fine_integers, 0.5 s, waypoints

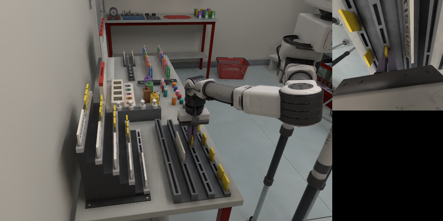R 589 64 52, 0 0 -100, 98 22 0, 5. Base. Camera 661 870 656, 3 -86 -52, -100 -5 3
58916,6359,5217,19575,24512,11,491,0,0,0

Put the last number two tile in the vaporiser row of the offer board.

62569,7295,12027,19572,24516,-2,0,20,15,2
